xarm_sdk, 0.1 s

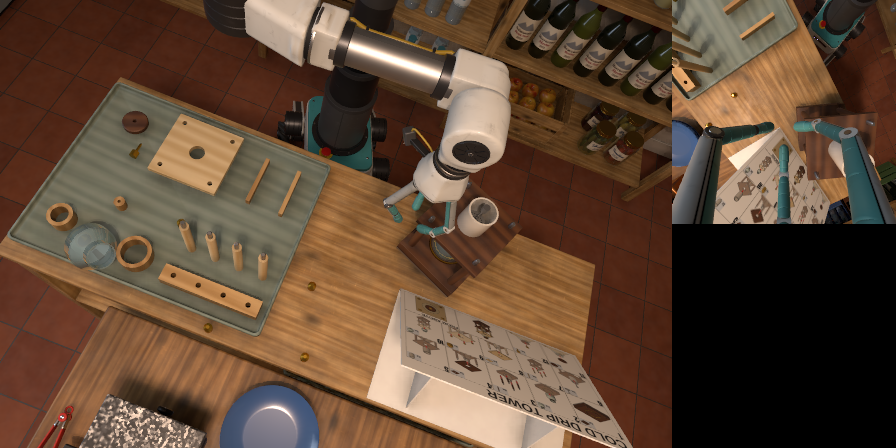R 596 25 248, -2 1 -100, -14 99 1, 35, tips 0 -24 199, 21 12 200, -21 12 199. Base. Camera 952 -238 1037, -39 14 -91, 1 99 15
arm.set_servo_cartesian([596.4, 25.3, 247.6, 179.3, -0.8, -172.2])
arm.set_gripper_position(168)
arm.move_thumb(0.0, -23.8, 199.1)
arm.move_index(20.5, 11.8, 199.5)
arm.move_middle(-20.6, 11.9, 199.4)
base.move(0.0, 0.0, 0.0)

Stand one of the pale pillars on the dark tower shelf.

arm.set_servo_cartesian([610.0, -47.8, 232.4, 179.2, -0.9, -170.2])
arm.set_gripper_position(169)
arm.move_thumb(0.0, -23.8, 199.0)
arm.move_index(20.8, 12.3, 198.8)
arm.move_middle(-20.3, 11.5, 199.4)
